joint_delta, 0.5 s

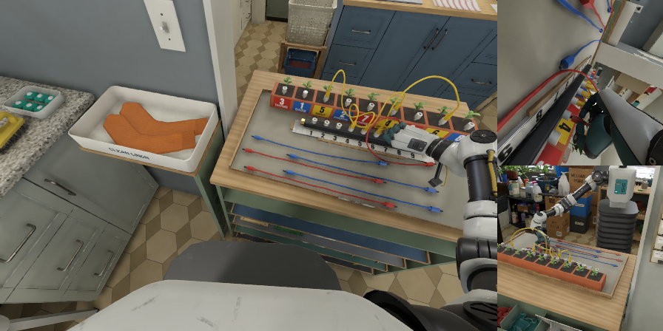R joints 24 46 63 107 -57 -154, 588 -476 77, 93 -8 -35, 7 100 -5, 1, tips 16 35 106, 18 58 108, 7 46 63, -10 44 56, -22 42 50. Torso joints 384. Base. Head 3 57. Camera 68 0 631, 53 3 -85, 6 -100 0

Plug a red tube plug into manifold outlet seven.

R494504505501501506499t501503498i501497498m500500500r500500500l500500500 B500500500
